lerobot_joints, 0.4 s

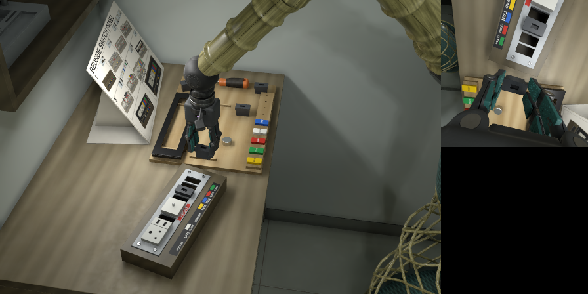R joints 137 -5 -27 109 35 -38 85, 680 -418 899, -1 -1 -100, 75 -67 0, 46. Torso joints 583. Base. Camera 1052 649 1868, -28 -70 -65, -93 36 0
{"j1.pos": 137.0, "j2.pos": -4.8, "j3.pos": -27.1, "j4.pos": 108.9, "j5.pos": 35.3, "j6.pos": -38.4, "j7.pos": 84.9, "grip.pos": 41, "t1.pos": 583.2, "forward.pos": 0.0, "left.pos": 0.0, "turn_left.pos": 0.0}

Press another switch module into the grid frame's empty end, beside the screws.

{"j1.pos": 134.8, "j2.pos": -8.8, "j3.pos": -25.6, "j4.pos": 104.4, "j5.pos": 37.5, "j6.pos": -41.2, "j7.pos": 91.6, "grip.pos": 32, "t1.pos": 583.3, "forward.pos": 0.0, "left.pos": 0.0, "turn_left.pos": 0.0}
